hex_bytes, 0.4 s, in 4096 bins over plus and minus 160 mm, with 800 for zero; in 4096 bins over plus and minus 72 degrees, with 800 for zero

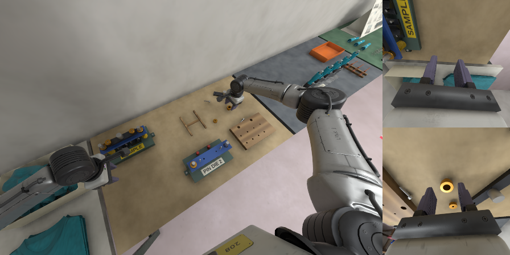R 250 649 501, 0 100 0, -51 0 86, 48. L -299 503 65, 0 100 0, 41 0 -91, 38. Base. Head -24 62. Camera 699, 0 89 46, 100 0 0

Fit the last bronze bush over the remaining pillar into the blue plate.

80580F91C8008008007E2800800800800800800979800800800800800
